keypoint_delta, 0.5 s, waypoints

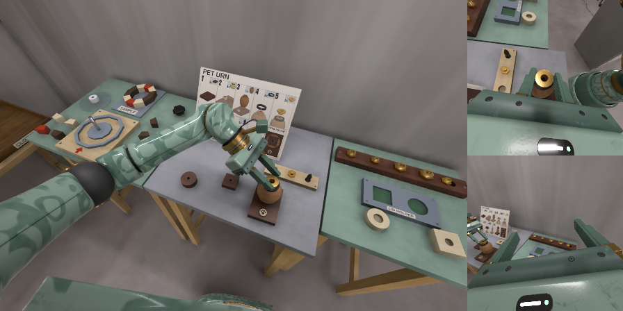R 483 223 22, 1 7 100, 97 -23 1, 110. L 98 453 273, 68 62 -40, -51 0 -86, 35. Base. Head 8 52. Camera 571, 0 79 61, 100 0 0

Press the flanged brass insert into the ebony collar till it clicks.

R499500500 L500513501516501528481502468 B500500500
